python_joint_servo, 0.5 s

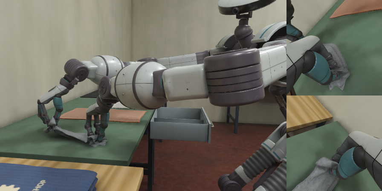R joints 112 15 -80 61 54 -63 41, 994 22 869, -1 -1 -100, 99 16 -2, 2, tips 20 44 154, 29 65 156, 6 67 156. L joints 113 48 -93 101 74 -41 12, 787 97 829, 5 -5 -100, -68 72 -7, 1, tips 21 -42 154, 29 -62 155, 5 -63 154. Torso joints 364. Base. Camera 656 1049 1149, -6 -99 -16, -100 6 1
right.servo_j([1.949, 0.265, -1.393, 1.071, 0.950, -1.104, 0.714])
right.gripper.move(0.002)
right.move_thumb(0.020, 0.044, 0.154)
right.move_index(0.029, 0.065, 0.156)
right.move_middle(0.006, 0.067, 0.156)
left.servo_j([1.972, 0.832, -1.620, 1.771, 1.291, -0.720, 0.207])
left.gripper.move(0.001)
left.move_thumb(0.021, -0.042, 0.154)
left.move_index(0.029, -0.062, 0.155)
left.move_middle(0.005, -0.063, 0.154)
torso.move(0.364)
base.move(0.000, 0.000, 0.000)

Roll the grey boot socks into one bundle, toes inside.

right.servo_j([1.949, 0.265, -1.393, 1.070, 0.950, -1.104, 0.713])
right.gripper.move(0.000)
right.move_thumb(0.026, 0.081, 0.138)
right.move_index(0.029, 0.040, 0.144)
right.move_middle(0.007, 0.053, 0.149)
left.servo_j([1.978, 0.861, -1.613, 1.802, 1.298, -0.730, 0.206])
left.gripper.move(0.021)
left.move_thumb(0.022, -0.030, 0.153)
left.move_index(0.030, -0.085, 0.156)
left.move_middle(0.005, -0.084, 0.155)
